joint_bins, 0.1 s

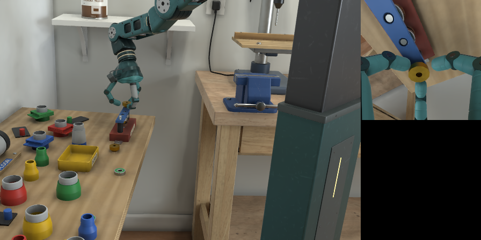R joints -1 51 20 10 -106 14, 552 27 71, 7 0 -100, 97 -23 7, 35, tips 0 -26 136, 22 13 136, -23 13 136. Torso joints 774. Base. Camera -500 880 501, 65 -69 -33, -72 -70 6

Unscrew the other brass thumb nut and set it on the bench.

132 119 147 151 133 171 61 128 128 128 128 128 128 128 128 128 128 128 128 128
